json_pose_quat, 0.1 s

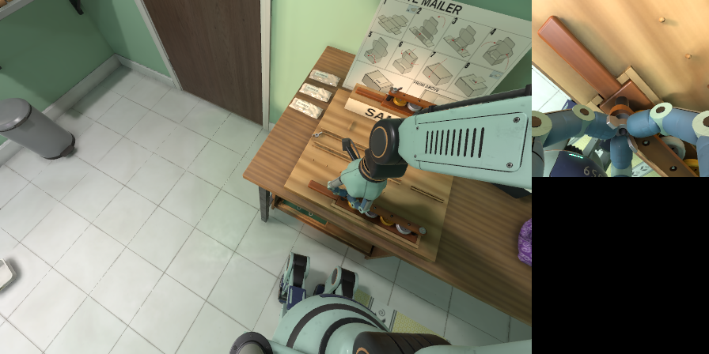R 281 78 76, 0 0 -100, 11 -99 0, 8, tips 0 -11 132, 12 8 133, -8 6 132. Base. Camera 37 228 615, 39 12 -91, 29 -96 0
{"arm": {"position": [0.281, 0.078, 0.076], "rotation": [0.002, 0.999, 0.054, -0.002], "gripper": 0.008, "thumb": [0.000, -0.011, 0.132], "index": [0.012, 0.008, 0.133], "middle": [-0.008, 0.006, 0.132]}, "base": [0.000, 0.000, 0.000]}

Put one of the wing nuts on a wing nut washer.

{"arm": {"position": [0.281, 0.079, 0.076], "rotation": [0.001, 0.984, -0.180, -0.002], "gripper": 0.000, "thumb": [0.000, -0.007, 0.129], "index": [0.002, 0.003, 0.126], "middle": [-0.001, 0.003, 0.128]}, "base": [0.000, 0.000, 0.001]}
